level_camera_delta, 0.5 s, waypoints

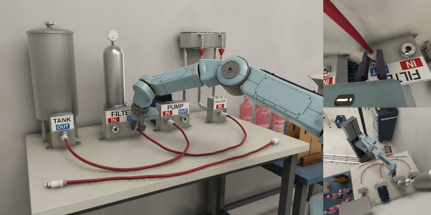R -110 335 1062, -28 88 39, -89 -9 -45, 17. Base. Camera 392, 0 23 97, 100 0 0

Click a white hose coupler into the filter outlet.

R502501496499502500519 B500500501
